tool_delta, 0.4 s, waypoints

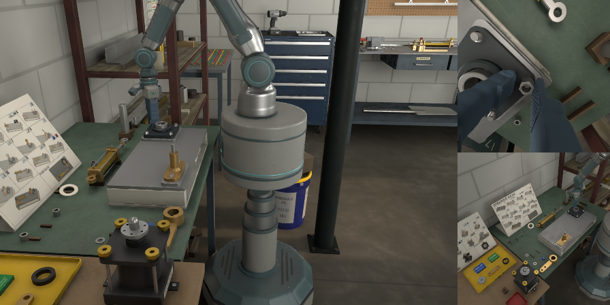R -305 510 1446, 1 100 0, -41 1 91, 28. Base. Camera 1441, 0 41 91, 100 0 0

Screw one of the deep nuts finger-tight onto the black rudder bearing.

R510496494500499392500 B500500500
